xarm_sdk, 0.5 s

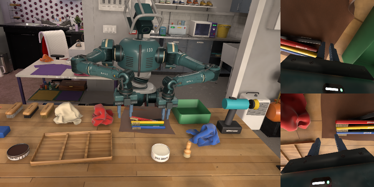R 503 -77 81, 0 -1 -100, -24 97 -1, 47. L 423 150 25, 0 0 -100, -19 98 0, 15. Base. Camera 1350 -55 604, -90 5 -43, 3 100 6
right.set_servo_cartesian([502.6, -76.8, 80.9, -179.2, -0.3, -166.2])
right.set_gripper_position(364)
left.set_servo_cartesian([423.5, 149.6, 25.5, -179.8, -0.2, -169.3])
left.set_gripper_position(115)
base.move(0.0, 0.0, 0.0)

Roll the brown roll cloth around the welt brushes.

right.set_servo_cartesian([520.5, -75.9, 72.6, -179.6, -0.3, -175.0])
left.set_servo_cartesian([432.7, 156.5, 55.6, -179.8, -0.1, -173.5])
left.set_gripper_position(192)
base.move(0.0, -0.2, 0.0)
